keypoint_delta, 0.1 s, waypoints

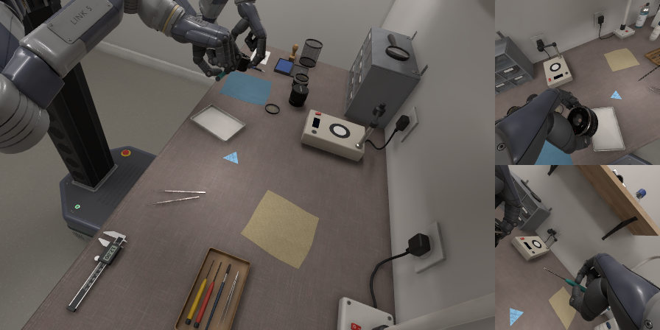R 3 324 530, 43 89 -18, 90 -43 0, 0, tips 18 35 107, 19 54 109, 7 45 64, -10 43 57, -22 42 52. L 41 384 738, -33 91 -26, -92 -24 31, 54, tips 15 -12 125, 24 -81 125, 5 -80 125, -10 -43 56, -22 -41 51. Camera 596, 12 75 65, 99 -16 0

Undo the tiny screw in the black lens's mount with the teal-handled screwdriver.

R514501557500501500500501500t500504498i500496498m500500500r500500500l500500500 L499499499515505498488498507t504457488i498522496m501522494r500500500l501501501
